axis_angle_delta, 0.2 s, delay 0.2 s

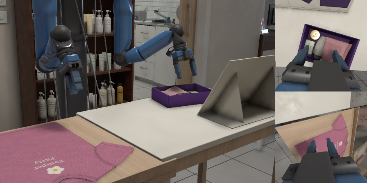R 413 -261 934, 50 -1 -87, 87 -1 50, 38. L 381 371 907, 37 2 -93, -13 -99 -7, 82. Base. Camera 1555 -871 1272, -76 60 -26, 62 79 2

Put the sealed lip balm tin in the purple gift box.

right position: 0.0 0.0 0.0
left position: -2.7 -1.2 0.7; rotation: -0.51 -0.09 -0.85 5.6; gripper: 9.0
base: 0.0 0.0 0.0
